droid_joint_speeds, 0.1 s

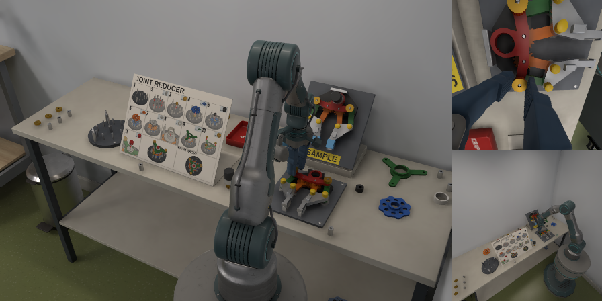R joints -20 26 113 3 45 -67, 474 172 912, -8 1 -100, -99 9 8, 25. Torso joints 143. Base. Camera -573 -524 1911, 59 56 -59, 66 -75 -5

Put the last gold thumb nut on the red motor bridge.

[0.01, -0.02, 0.04, 0.15, -0.12, 1.88, 1.00, 0.000, 0.000, 0.000, 0.00]
